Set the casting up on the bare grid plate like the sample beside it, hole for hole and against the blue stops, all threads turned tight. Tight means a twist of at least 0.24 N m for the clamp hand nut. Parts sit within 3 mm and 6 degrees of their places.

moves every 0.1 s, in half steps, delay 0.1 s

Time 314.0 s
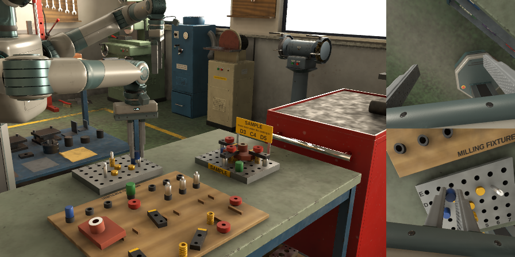C518 R455625539500600500405499470019e403548472 L461576671500600500495500400128e413523740

hold
hold
hold
hold
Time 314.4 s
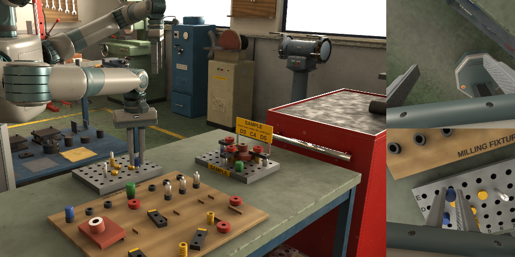C518 R455629539500600500405500470019e403550471 L461576670500600500495500400128e413523740

hold
hold
R498498498
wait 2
R498500498
R498504498
R498512498
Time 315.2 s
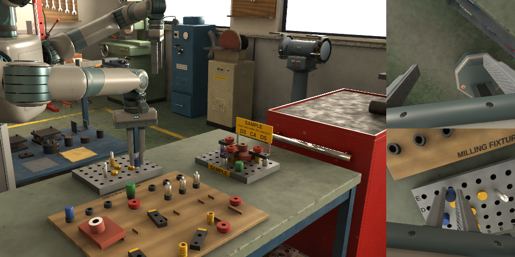C518 R455629539500600500405500470019e403550471 L461576670500600500495500400128e413523740

R498518500e504506502
R498514500e506502506
hold
hold
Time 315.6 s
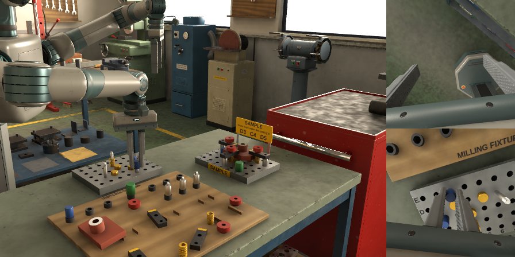C518 R454631538500600500405500470019e403550471 L461576670500600500495500400128e413523740

hold
hold
R498494500
R498486500
hold
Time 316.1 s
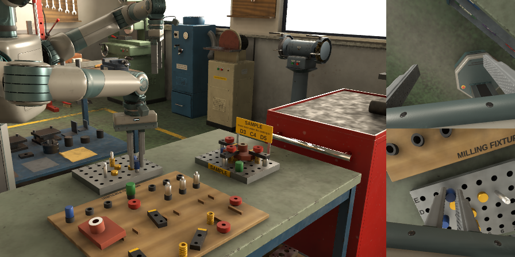C518 R454631538500600500405500470019e403550471 L461576670500600500495500400128e413523740

R498494502
R498506502
R500514502
R500512500
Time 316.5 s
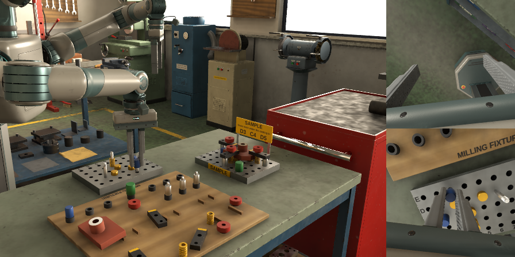C518 R454630539500600500405500470019e403550471 L461576670500600500495500400128e413523740

hold
hold
hold
R498504498
R498510498
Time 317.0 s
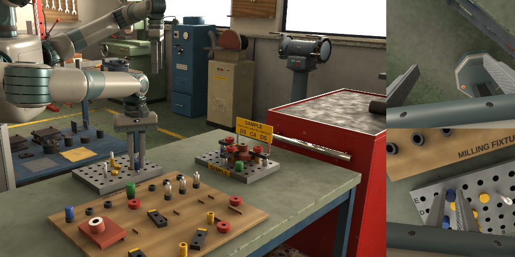C518 R455632539500600500405500470019e403551471 L461576670500600500495500400128e413523740

R498514500
R498512500500500500510
R498508500500498500506
hold
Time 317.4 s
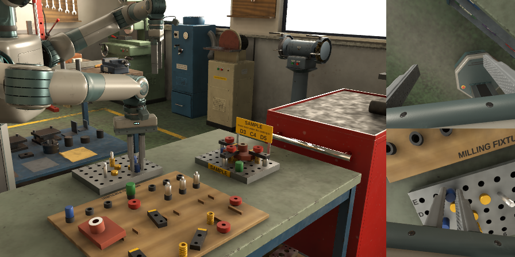C518 R455634539500600500405500470019e404552471 L461576670500600500495500400128e413523740

hold
R498494500
R498476500
R498452498
